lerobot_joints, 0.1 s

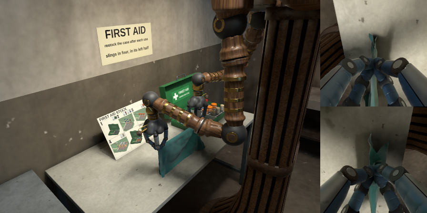R joints 60 40 -125 124 34 -94 -52, 356 -39 1007, -2 7 -100, -62 78 7, 0, tips 0 -8 179, 10 1 181, 3 12 178, -11 0 179. L joints -21 -15 33 123 12 -113 -149, 399 335 1006, -4 -7 -100, 78 62 -8, 1, tips 0 10 180, 10 0 180, 1 -10 179, -11 2 179. Torso joints 650. Base. Camera -231 1122 1678, 56 -73 -40, -81 -59 -5
{"right_j1.pos": 60.1, "right_j2.pos": 39.9, "right_j3.pos": -124.7, "right_j4.pos": 124.5, "right_j5.pos": 34.3, "right_j6.pos": -93.9, "right_j7.pos": -51.6, "right_grip.pos": 0, "right_thumb_x.pos": 0.0, "right_thumb_y.pos": -7.7, "right_thumb_z.pos": 179.3, "right_index_x.pos": 9.6, "right_index_y.pos": 1.0, "right_index_z.pos": 180.6, "right_middle_x.pos": 2.7, "right_middle_y.pos": 12.1, "right_middle_z.pos": 178.4, "right_ring_x.pos": -11.4, "right_ring_y.pos": -0.5, "right_ring_z.pos": 178.5, "left_j1.pos": -20.6, "left_j2.pos": -14.9, "left_j3.pos": 32.7, "left_j4.pos": 122.8, "left_j5.pos": 12.5, "left_j6.pos": -112.8, "left_j7.pos": -148.6, "left_grip.pos": 1, "left_thumb_x.pos": 0.0, "left_thumb_y.pos": 10.4, "left_thumb_z.pos": 179.9, "left_index_x.pos": 9.7, "left_index_y.pos": 0.1, "left_index_z.pos": 179.5, "left_middle_x.pos": 0.7, "left_middle_y.pos": -10.2, "left_middle_z.pos": 179.1, "left_ring_x.pos": -10.7, "left_ring_y.pos": 1.8, "left_ring_z.pos": 178.8, "t1.pos": 649.5, "forward.pos": 0.0, "left.pos": 0.0, "turn_left.pos": 0.0}

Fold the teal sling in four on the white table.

{"right_j1.pos": 59.8, "right_j2.pos": 40.0, "right_j3.pos": -122.9, "right_j4.pos": 121.3, "right_j5.pos": 36.2, "right_j6.pos": -91.7, "right_j7.pos": -54.2, "right_grip.pos": 0, "right_thumb_x.pos": 0.0, "right_thumb_y.pos": 17.2, "right_thumb_z.pos": 162.3, "right_index_x.pos": -26.8, "right_index_y.pos": 0.0, "right_index_z.pos": 152.1, "right_middle_x.pos": -0.3, "right_middle_y.pos": -21.3, "right_middle_z.pos": 154.7, "right_ring_x.pos": 21.5, "right_ring_y.pos": 0.2, "right_ring_z.pos": 154.1, "left_j1.pos": -21.6, "left_j2.pos": -12.3, "left_j3.pos": 33.1, "left_j4.pos": 119.3, "left_j5.pos": 10.1, "left_j6.pos": -112.6, "left_j7.pos": -149.3, "left_grip.pos": 0, "left_thumb_x.pos": 0.0, "left_thumb_y.pos": -15.5, "left_thumb_z.pos": 162.5, "left_index_x.pos": -25.4, "left_index_y.pos": 0.1, "left_index_z.pos": 153.5, "left_middle_x.pos": -0.2, "left_middle_y.pos": 23.6, "left_middle_z.pos": 154.3, "left_ring_x.pos": 22.9, "left_ring_y.pos": 0.0, "left_ring_z.pos": 154.3, "t1.pos": 649.5, "forward.pos": 0.0, "left.pos": 0.0, "turn_left.pos": 0.0}
